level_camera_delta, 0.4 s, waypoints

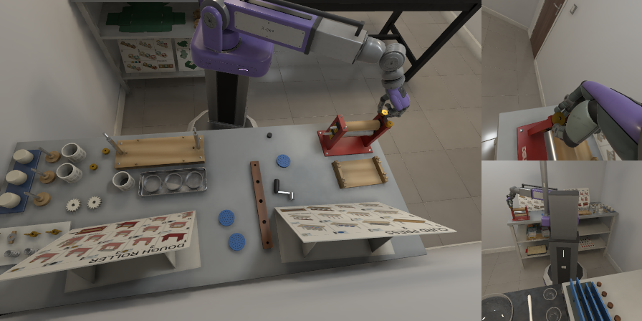R 612 670 549, 0 100 0, 80 0 -60, 16, tips 11 28 121, 24 59 122, 5 60 123, -8 29 67, -17 30 58. Base. Camera 1705, 6 90 43, 100 -7 0

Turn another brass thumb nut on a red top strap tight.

R501499498499558501485t510529488i498489496m500484492r500500496l501500500 B500500500
